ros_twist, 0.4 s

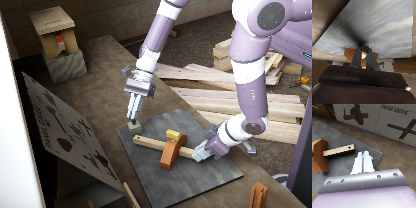R 584 -213 85, 52 41 -75, 63 -78 1, 6. L 449 14 46, 44 -46 -77, 73 69 0, 19. Base. Camera 742 563 676, -25 -78 -58, -93 36 -9

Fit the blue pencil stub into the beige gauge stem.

right_twist: {linear: {x: -0.006, y: 0.033, z: 0.117}, angular: {x: 0.02, y: -0.03, z: 0.06}}
right_gripper: {position: 0.000}
left_twist: {linear: {x: 0.000, y: 0.000, z: 0.000}, angular: {x: 0.00, y: 0.00, z: 0.00}}
left_gripper: {position: 0.000}
cmd_vel: {linear: {x: 0.000, y: 0.000}, angular: {z: 0.000}}
